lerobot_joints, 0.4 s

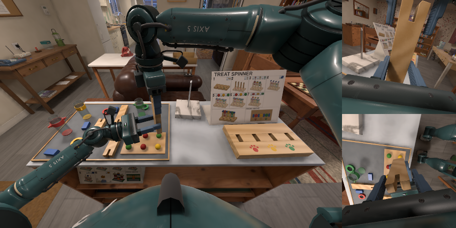R joints 114 5 -94 84 -67 91 -32, 417 53 1116, 1 0 -100, -94 -35 -1, 60. L joints 15 47 -32 120 -59 28 -69, 417 57 1033, 33 -94 3, -94 -33 0, 43. Torso joints 414. Base. Camera 113 0 1348, 74 0 -67, 0 -100 0
{"right_j1.pos": 113.8, "right_j2.pos": 5.2, "right_j3.pos": -94.1, "right_j4.pos": 84.1, "right_j5.pos": -66.9, "right_j6.pos": 90.6, "right_j7.pos": -32.1, "right_grip.pos": 55, "left_j1.pos": 15.4, "left_j2.pos": 47.1, "left_j3.pos": -32.5, "left_j4.pos": 120.0, "left_j5.pos": -59.3, "left_j6.pos": 28.2, "left_j7.pos": -69.0, "left_grip.pos": 39, "t1.pos": 413.7, "forward.pos": 0.0, "left.pos": 0.0, "turn_left.pos": 0.0}

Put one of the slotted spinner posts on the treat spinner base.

{"right_j1.pos": 113.1, "right_j2.pos": 5.3, "right_j3.pos": -94.5, "right_j4.pos": 84.8, "right_j5.pos": -67.5, "right_j6.pos": 89.7, "right_j7.pos": -31.7, "right_grip.pos": 55, "left_j1.pos": 15.4, "left_j2.pos": 47.1, "left_j3.pos": -32.4, "left_j4.pos": 120.0, "left_j5.pos": -59.3, "left_j6.pos": 28.2, "left_j7.pos": -69.1, "left_grip.pos": 30, "t1.pos": 413.7, "forward.pos": 0.0, "left.pos": 0.0, "turn_left.pos": 0.0}
